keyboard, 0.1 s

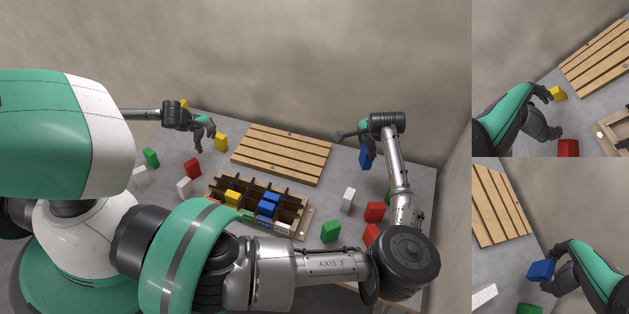R 312 720 668, 23 97 1, -3 0 100, 40, tips 15 19 124, 24 74 125, 7 74 125, -10 40 58, -21 41 52. L -164 775 791, 1 100 -1, -41 -1 -91, 58, tips 15 -10 125, 24 -83 126, 7 -83 125, -10 -40 66, -21 -39 59. Base. Camera 882, -6 73 68, 100 8 0

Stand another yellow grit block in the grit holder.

R> a25 s5 q6 x15 ring 0 1 -1 little 0 1 -1 L> a11 w25 x1
